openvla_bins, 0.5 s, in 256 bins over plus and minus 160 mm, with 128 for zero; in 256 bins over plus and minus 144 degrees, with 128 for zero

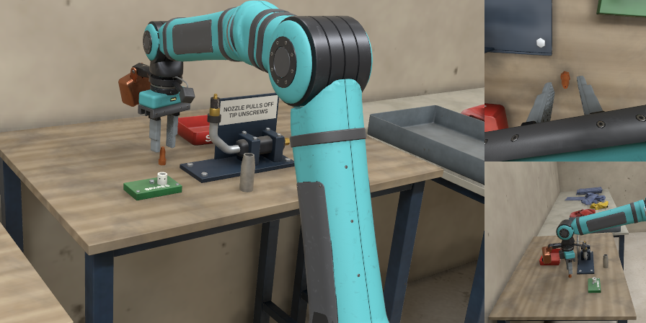R -172 -38 1510, -8 93 36, -64 23 -74, 36. Camera 1392, 7 -93 -35

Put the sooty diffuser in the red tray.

158 58 97 138 137 138 83
